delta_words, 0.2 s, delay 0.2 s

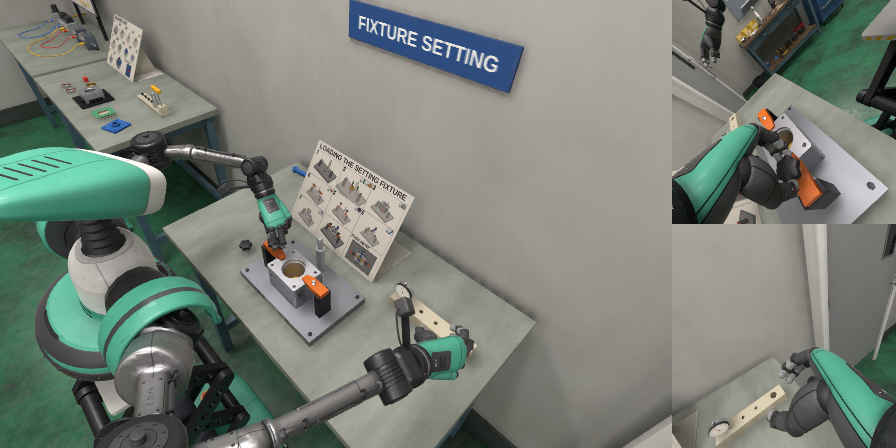R 202 676 412, 10 64 76, 99 -1 -12, 44, tips 15 17 124, 24 76 125, 7 77 125, -10 40 66, -21 39 59. L -179 807 790, 1 100 1, -53 -1 85, 31, tips 16 -23 125, 24 -69 126, 6 -69 126, -10 -42 56, -22 -42 51. Base. Camera 963, 0 68 73, 100 0 0

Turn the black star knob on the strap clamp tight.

R right 0 open 1t500500500i500500500m500500500r500500500l500500500 L left 1 cw 51 close 15t500483495i499509498m500509497r500501501l500500500 B500500500
